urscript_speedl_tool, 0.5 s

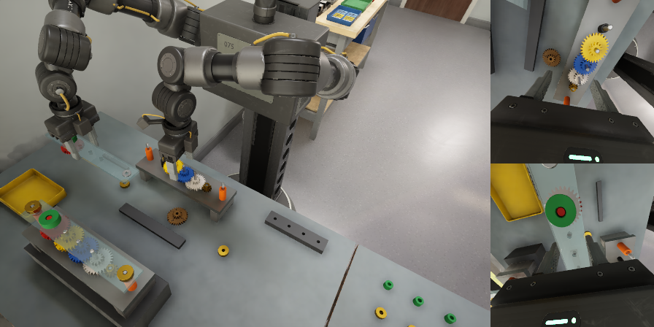R -391 610 597, 0 100 0, 52 0 86, 49. L -128 621 563, 0 100 0, 38 0 92, 74. Base. Camera 774, 5 73 68, 100 -7 0

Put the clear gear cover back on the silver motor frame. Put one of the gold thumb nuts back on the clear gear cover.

speedl(in_tool([-0.125, 0.084, -0.007, 0.00, 0.00, 0.00]), a=5) # right
rq_move(164) # right
speedl(in_tool([-0.199, -0.131, 0.077, -0.01, 0.01, -0.42]), a=5) # left
rq_move(84) # left
set_base([0.000, 0.000, 0.000])
